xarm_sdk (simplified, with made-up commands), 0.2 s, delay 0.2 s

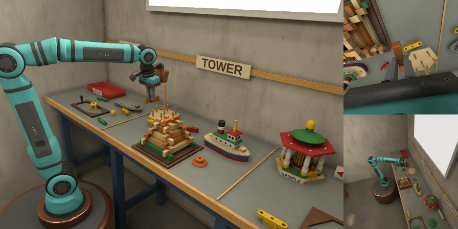R 532 34 201, 16 8 -98, -39 92 1, 15. Base. Camera 155 -1129 636, 36 85 -40, 93 -38 4
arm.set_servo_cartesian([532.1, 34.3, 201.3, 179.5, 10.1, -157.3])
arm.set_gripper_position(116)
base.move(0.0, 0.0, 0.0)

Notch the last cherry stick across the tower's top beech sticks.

arm.set_servo_cartesian([539.3, -80.1, 203.3, 180.0, 9.9, -156.5])
arm.set_gripper_position(2)
